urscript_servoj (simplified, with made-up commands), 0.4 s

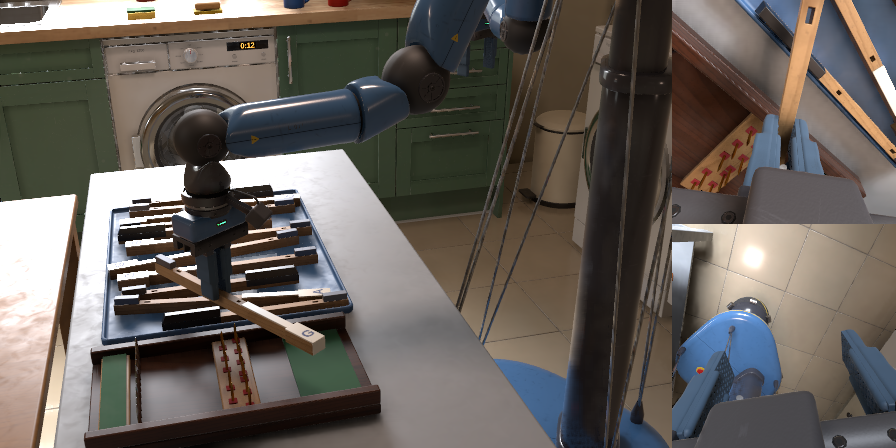R joints 65 -2 112 0 -110 -37, 221 -519 175, 0 0 -100, -48 -88 0, 94. L joints 41 20 70 0 -90 -66, 439 526 99, 0 0 -100, -43 -90 0, 12. Torso joints 785. Base. Camera -27 1421 658, 28 -86 -42, -96 -29 -2
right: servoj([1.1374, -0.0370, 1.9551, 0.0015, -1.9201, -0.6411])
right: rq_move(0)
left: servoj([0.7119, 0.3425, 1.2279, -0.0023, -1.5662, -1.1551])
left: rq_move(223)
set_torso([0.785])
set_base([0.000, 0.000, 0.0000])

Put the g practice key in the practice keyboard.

left: servoj([0.7763, 0.4013, 1.1392, -0.0012, -1.5373, -0.7950])
left: rq_move(255)
set_base([0.000, 0.000, -0.0001])
